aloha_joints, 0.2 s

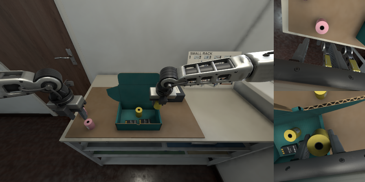R joints 99 34 -113 111 -104 69 -99, 441 -114 139, 24 -1 -97, 0 -100 1, 40. L joints 108 67 -120 125 -92 75 -124, 350 271 151, 0 0 -100, 0 -100 0, 47. Torso joints 480. Base. Head 0 43. Camera 123 0 528, 73 0 -68, 0 -100 0
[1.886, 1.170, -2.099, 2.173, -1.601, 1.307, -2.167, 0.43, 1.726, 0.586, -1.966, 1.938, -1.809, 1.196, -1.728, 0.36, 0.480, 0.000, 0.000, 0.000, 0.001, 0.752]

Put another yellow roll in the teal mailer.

[1.891, 1.171, -2.097, 2.176, -1.595, 1.312, -2.167, 0.43, 1.675, 0.469, -1.987, 1.839, -1.838, 1.151, -1.687, 0.31, 0.478, 0.000, 0.000, 0.000, 0.001, 0.751]
